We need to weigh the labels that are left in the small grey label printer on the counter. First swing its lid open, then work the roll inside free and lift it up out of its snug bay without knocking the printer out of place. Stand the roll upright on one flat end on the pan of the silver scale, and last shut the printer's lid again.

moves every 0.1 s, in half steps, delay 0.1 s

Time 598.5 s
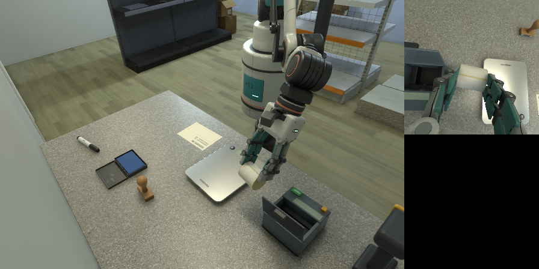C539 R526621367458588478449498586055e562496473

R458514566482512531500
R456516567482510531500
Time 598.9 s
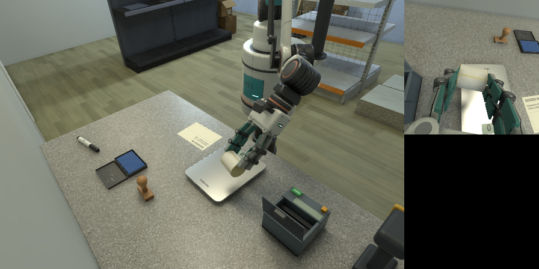C539 R516625381438572470456499590055e563495474

R466546550490508519500
R475542536494506511500
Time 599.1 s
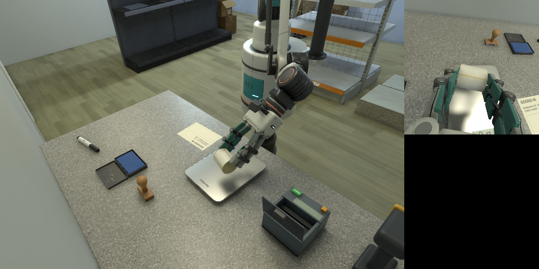C539 R512630388431565469459500591055e562498471

R485532521498504505500
R492516512
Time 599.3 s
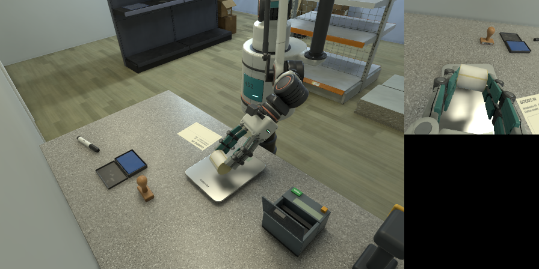C539 R510635391428562469461501592055e561503467

hold
hold
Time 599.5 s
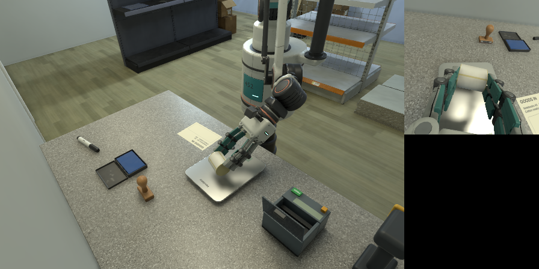C539 R509636391428562469461500592055e561505466

hold
R501508504
R501520504
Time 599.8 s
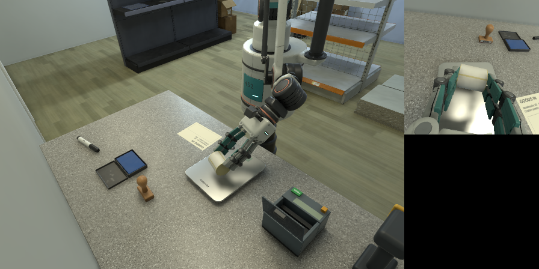C539 R509636391428562469461500592055e561505466

R503520501
R503516501
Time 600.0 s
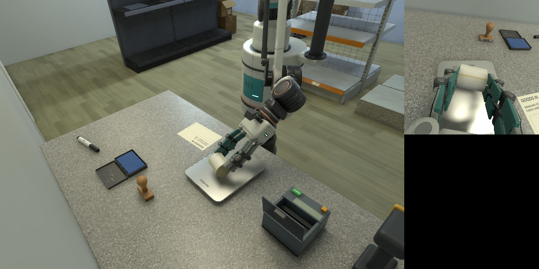C539 R509639392428562469461500592055e561507464

R501510504
R500508504500500500519
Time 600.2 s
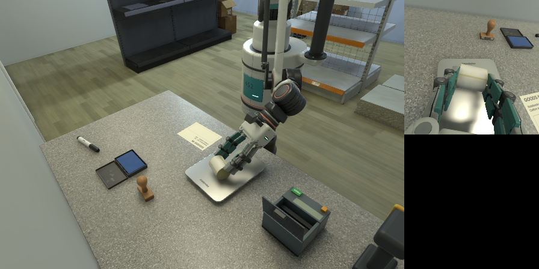C539 R510641391428562469461500592055e561509463

hold
hold
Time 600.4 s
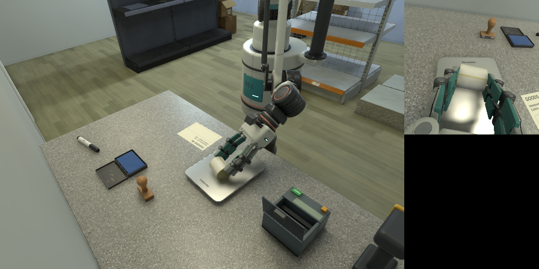C539 R510642391427562469461500592055e561510462

hold
hold
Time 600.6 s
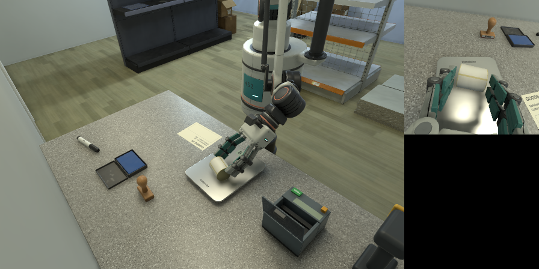C539 R510642391427562469461500592075e560510462

hold
hold
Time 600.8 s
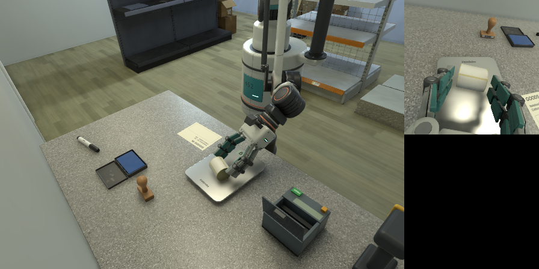C539 R510642391428562469461500592074e560510462

hold
hold
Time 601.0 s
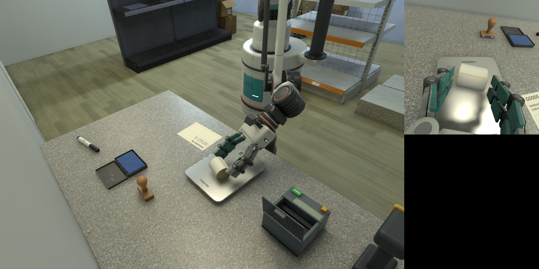C539 R510642391428562469461500592074e560510462

R506482504496506491503
R509466505491512482504
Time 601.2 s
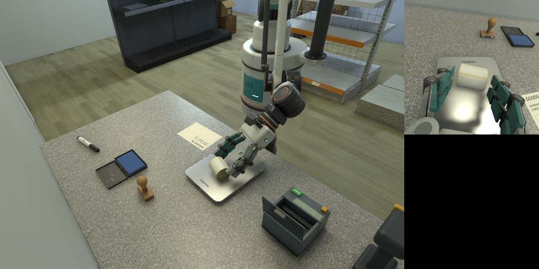C539 R510642391428562469461500592074e560510462

R505466507489516477500
R500474506489518472500
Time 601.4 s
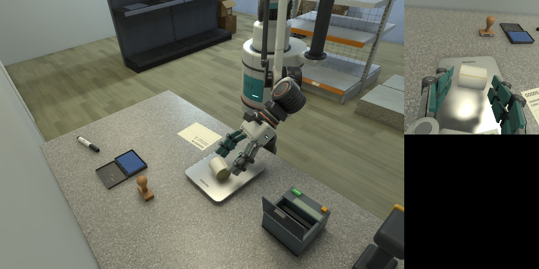C539 R511639392430566471466505594078e560505465

R497482503488520470500
R494486502489520472500
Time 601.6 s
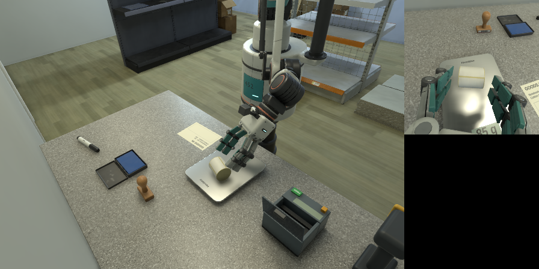C539 R511636392436572473474513596078e559501469

R492488501489518472500
R493488503489518472500
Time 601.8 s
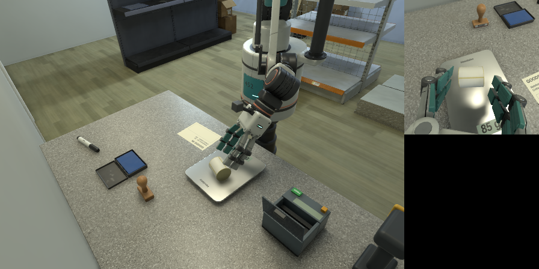C539 R510635392442577474483519597078e557498472

R493488505486518471500
R493490503486518471500
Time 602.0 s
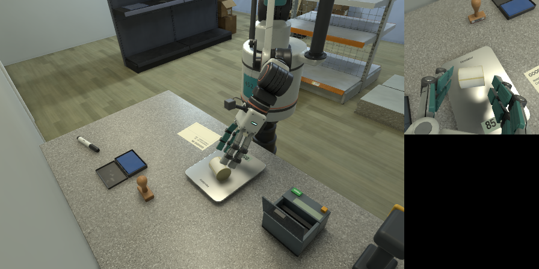C539 R509634392449582475493525597078e555496475

R493490503489518472500
R493490503489518472500
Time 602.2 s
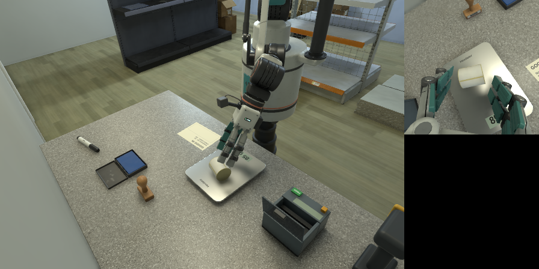C539 R508633392457586474503530595078e552493478

R493492505489518472500
R493492503489520472500
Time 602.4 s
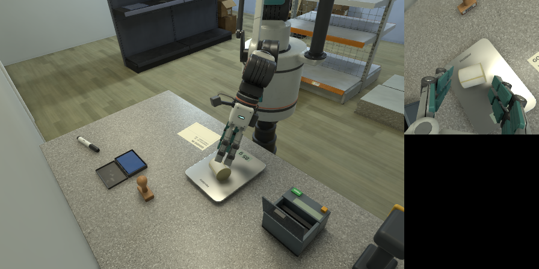C539 R508633392464589473513533593078e550492480

R493492503488520470500
R493494503486518471500
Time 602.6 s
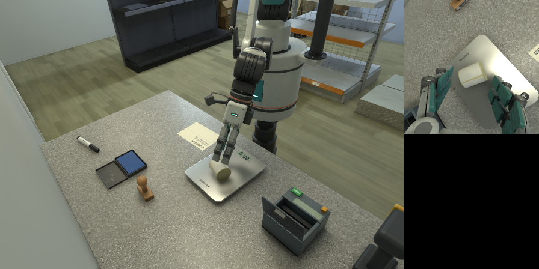C539 R507632392472592472524535591078e548491481

R493496505487518473500
R493496505489518472500
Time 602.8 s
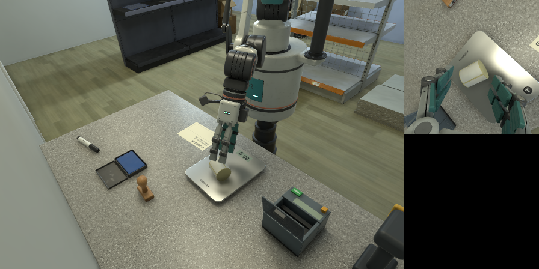C539 R506632392480593469534536587078e545491483

R493496505489518472500
R493498505489520472500
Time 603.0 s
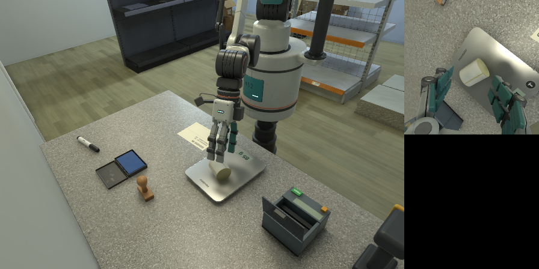C539 R505632392488593466544536582078e543491484

R495500504488520470500
R495500504488518470500
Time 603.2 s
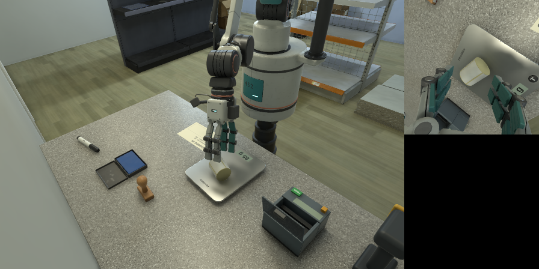C539 R504632393495593463554534577078e540491485

R493500505487518473500
R493502505487518473500
